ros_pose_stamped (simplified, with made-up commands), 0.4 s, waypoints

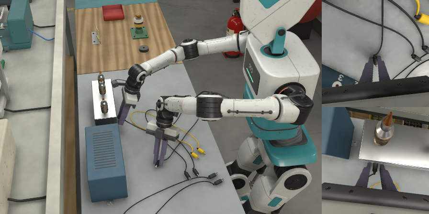R 675 -132 858, 34 3 -94, 10 -100 1, 30. L 521 105 816, 17 30 -94, -88 48 0, 14. Base. Camera 590 1292 2052, -5 -78 -62, -100 8 -1
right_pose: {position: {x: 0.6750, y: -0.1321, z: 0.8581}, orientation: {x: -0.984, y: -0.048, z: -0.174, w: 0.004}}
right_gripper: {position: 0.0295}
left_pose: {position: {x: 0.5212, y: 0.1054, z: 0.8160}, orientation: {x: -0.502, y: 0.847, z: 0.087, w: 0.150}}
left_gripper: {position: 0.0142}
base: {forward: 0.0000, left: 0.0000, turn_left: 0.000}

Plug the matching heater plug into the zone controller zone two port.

right_pose: {position: {x: 0.6277, y: -0.1156, z: 0.8932}, orientation: {x: -0.977, y: -0.157, z: -0.145, w: 0.006}}
left_pose: {position: {x: 0.5300, y: 0.1152, z: 0.8725}, orientation: {x: -0.423, y: 0.891, z: 0.072, w: 0.148}}
left_gripper: {position: 0.0000}
